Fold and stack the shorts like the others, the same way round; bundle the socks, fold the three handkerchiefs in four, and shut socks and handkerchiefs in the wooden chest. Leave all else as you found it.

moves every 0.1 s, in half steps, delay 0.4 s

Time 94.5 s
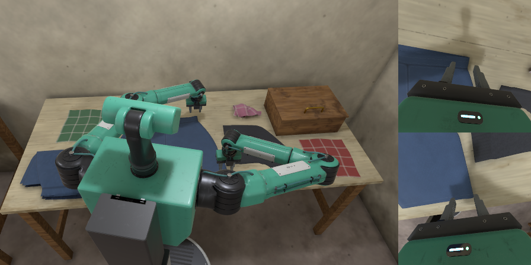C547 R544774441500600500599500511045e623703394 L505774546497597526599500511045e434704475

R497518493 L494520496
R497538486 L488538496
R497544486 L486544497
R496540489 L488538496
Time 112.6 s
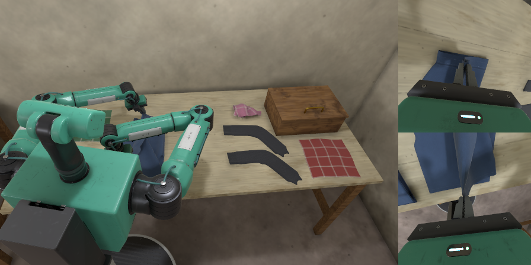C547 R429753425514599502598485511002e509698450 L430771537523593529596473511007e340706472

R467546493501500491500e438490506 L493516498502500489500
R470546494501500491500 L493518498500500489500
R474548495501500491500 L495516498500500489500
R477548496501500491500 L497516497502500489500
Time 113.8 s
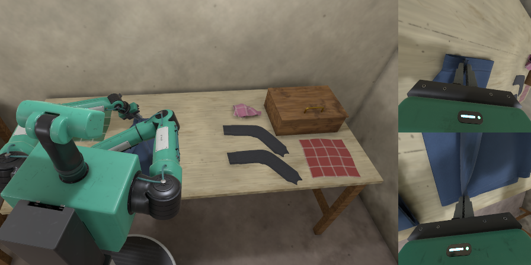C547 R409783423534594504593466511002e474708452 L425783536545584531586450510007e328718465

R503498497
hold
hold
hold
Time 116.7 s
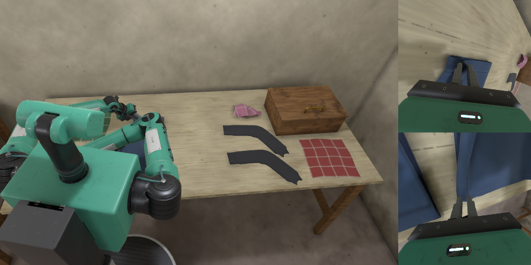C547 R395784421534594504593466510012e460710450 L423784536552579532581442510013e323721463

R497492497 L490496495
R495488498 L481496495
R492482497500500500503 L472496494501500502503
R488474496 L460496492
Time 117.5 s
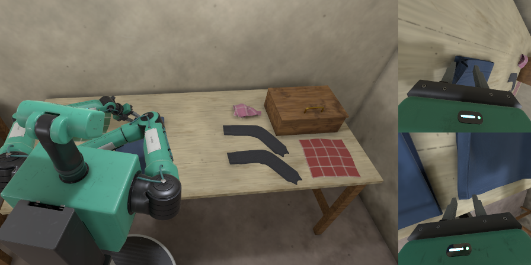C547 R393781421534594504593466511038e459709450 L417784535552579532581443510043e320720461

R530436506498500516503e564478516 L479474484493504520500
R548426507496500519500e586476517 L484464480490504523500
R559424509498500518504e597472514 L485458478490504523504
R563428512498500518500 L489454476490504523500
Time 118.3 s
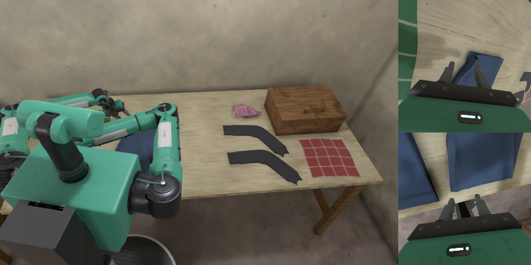C547 R403755424517599502598483511050e481698454 L404774529535591523592461511050e312709461

R557460519500500506500 L505460473488502520500
R559462520498500507500 L506460472490502519500
R559464520498500507504 L506460470489502517504
R558470523498500507500 L507462467487502518500
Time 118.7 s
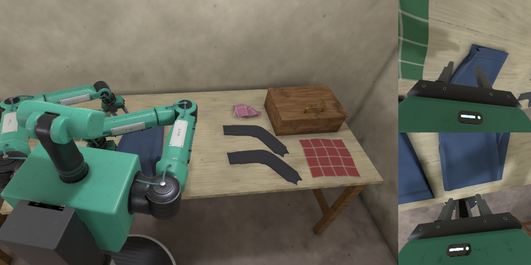C547 R414746427510600501599490511054e495694454 L403767525524596516596474512054e314704463

R557474525498500507500 L507462467487502518500
R559480527500500506500 L511462468489502517500
R549486522500500504500 L511468472490502514500
R525492510 L507482485
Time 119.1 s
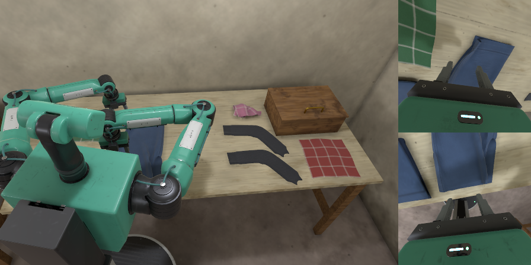C547 R426738432504600501599496512058e512691450 L404758519512599508598488512058e319698466

L500494496499500503503
hold
hold
R501500497
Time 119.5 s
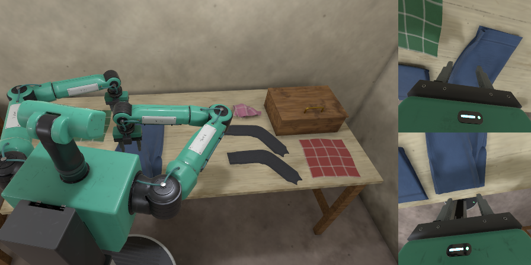C547 R437734437500600500599500512058e528690443 L407752513500600500599500511058e325693469

hold
hold
hold
hold
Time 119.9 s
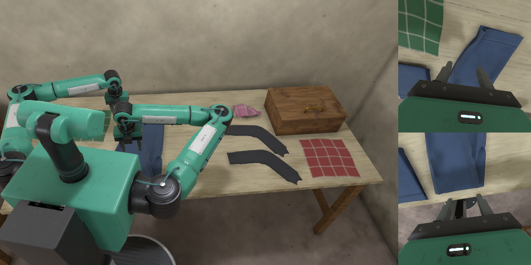C547 R437734437500600500599500512058e529690443 L406752513500600500599500511061e325692469

hold
L501498497
L503498497
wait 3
R501498497 L503498497
R503498497500502500500 L506498498 B500500502
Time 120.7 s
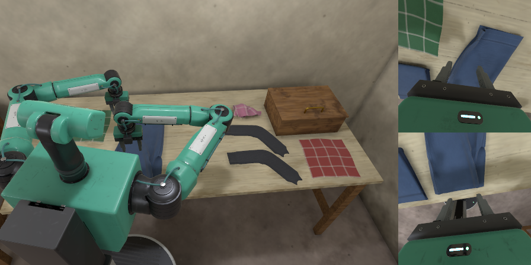C547 R437734437500600500599500512058e529690443 L407752513500600500599500511061e326692469

R505498496 L510498498500502500500 B500499505
R507498495500504500500 L515498499500504500500 B501498509
R509498495 L520498497500504500500 B501497511
R510500494500506500500 L525498499500504500500 B501496513
R512500491500508500500 L529498497500506500500 B501496515
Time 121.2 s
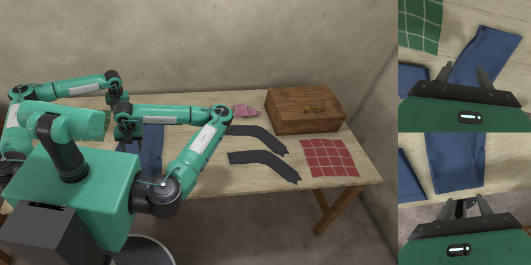C547 R437734437500600500599500511058e529690443 L407752513500600500599500511061e326692469

R514498491500508500500 L533496498500508500500 B502496518
R514498491500508500500 L535498497502508499500 B502495520
R515498490502508499500 L538498498502508499500 B501495521
R517498489502508499500 L540498498500508500500 B501495522
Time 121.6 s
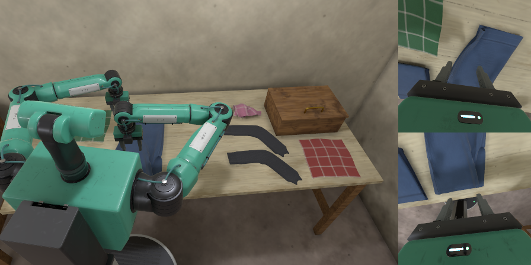C547 R438734437500600500599500511058e529691447 L407752513500600500599500511061e327692467

R517498489500508500500 L542496497500510500500 B502495522
R515500490500510500500 L540498499500510500500e538496511 B502494523
R518500491500510500500 L540500499500510500500 B502494523
R517498489500508500500 L542498497500510500500 B502494523
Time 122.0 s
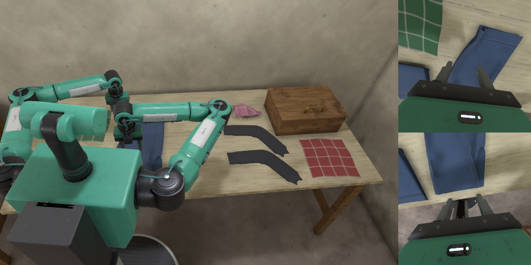C547 R438734437500600500599500511058e528690451 L407752513500600500599500512061e328692465

R515498488500508500500 L540498498500508500500 B502495522
R514498491500508500500 L536498499502508499500 B502495521
R514498491500508500500 L533498498502508499500 B501495519
R512498491500508500500 L531498497500506500500 B501496517
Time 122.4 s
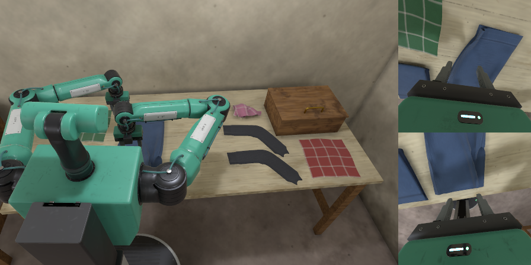C547 R438734437500600500599500511058e527690457 L407752513500600500599500511061e330692461

R512498491500506500500 L529498497500506500500 B501496515
R508498493500504500500 L521498498500506500500 B501497514
R507500495500504500500 L517500500 B501497511
R504500494500504500500 L514498497500502500500 B501498508
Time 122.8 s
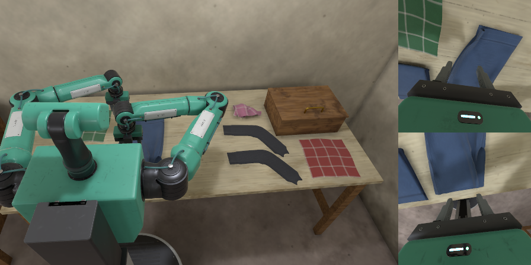C547 R438734437500600500599500511058e525690463 L407752513500600500599500511061e332692458

L507498497 B501499505
R503498497 L504498499502502499500
hold
hold
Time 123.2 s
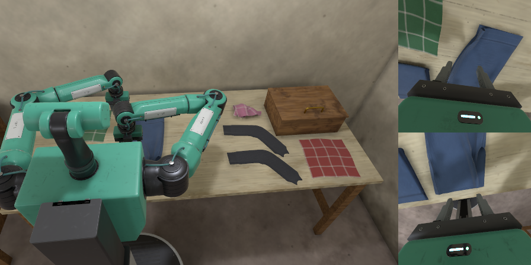C547 R437734437500600500599500511058e524691467 L407752513500600500599500512061e334692456

R506510526496512501500 L503504503497488497500
R510522554494524502500 L506512510494476496500
R513528568493530505500 L509516514494470496500
R513526568493530505500 L509514512494470496500
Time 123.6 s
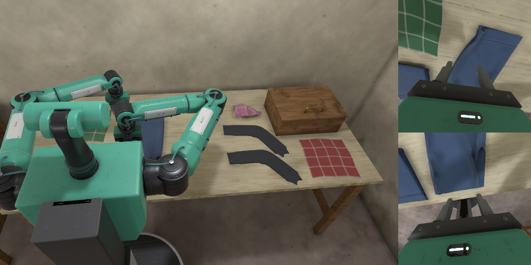C547 R438734437500600500599500511058e524691467 L407752513500600500599500511061e334692456

R512526566493530505500 L506514510493470494500
R510526565495530504500 L506514510495470493500
R510526565495530504500 L507514512495470493500
R512526564493530503500 L507514512493470494500
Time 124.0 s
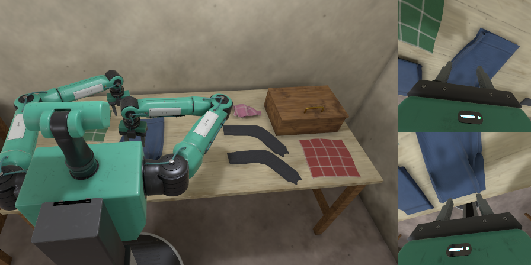C547 R440739449497600495600503494058e531694464 L408754516503600497596498528061e336694457

R512524564493530503500 L507514512493470494500
R511524567495530504500 L507512512494470496500
R511524567495528504500e506512493 L507512512494472496500
R510526565495528504500e503508497 L509514512493472494500
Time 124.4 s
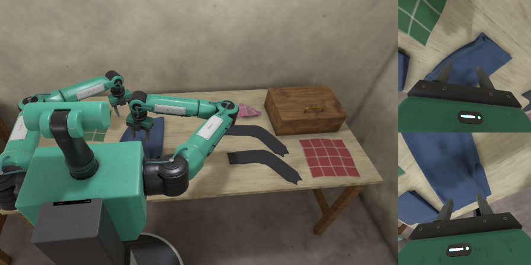C547 R442745463493599491596504472058e537699460 L410758519509599494587495549061e339697457

R510526565495530504500 L507514512493470494500
R510526565493530505500 L507514512493470494500
R510524565493530503500 L508512514496472495500
R511524567494530502500 L507514512496470495500
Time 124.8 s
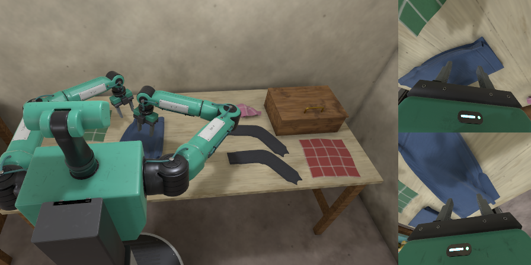C547 R445751480487598488586505449058e540702458 L412761522515598491572495569061e343701458

R509524567495528504500 L507514512493470494500
R510524565495528504500 L505514513493470494500
R511524567495530504500 L508512514493472494500
R511524567495530504500 L508512514495472493500
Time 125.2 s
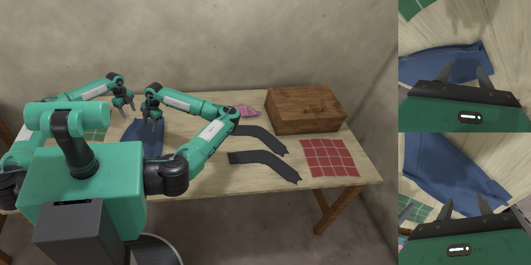C547 R447757493482597485574503432058e540705458 L414765525520598491557496582061e345703458

R510524565493530505500 L507514512496470495500
R508524565493530503500 L505514513494470496500
R509524567494530502500 L508512514493470494500
R511524567495528504500 L508512514493470494500
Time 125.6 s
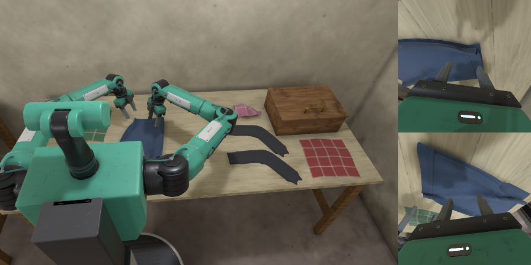C547 R450762508476596485557502418058e537708459 L416768529527596491537498593061e348706458

R511524567495528504500 L507512512493470494500
R511524567495530504500 L507512512496472495500
R509524567494530502500 L505514513494470496500
R508522561494528502500 L505512513494472496500
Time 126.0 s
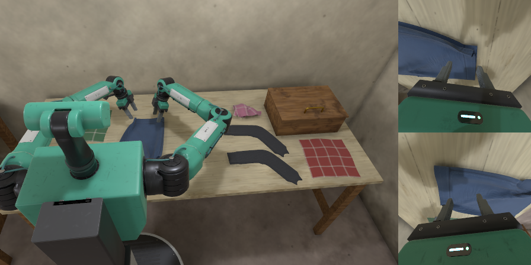C547 R452769525469594486535497406058e530712462 L418772533533594494512502599061e351709458

R504512537498518501500 L503506507497484497500
R502502510500506500500
R499496498
hold
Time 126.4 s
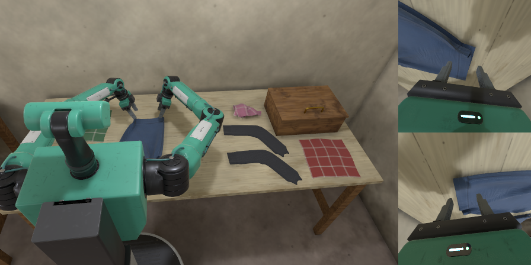C547 R455775540464593488514493401058e521714465 L419775537537593497491507599061e354712457

hold
hold
R497496497 L497498497
R495494498 L496498495
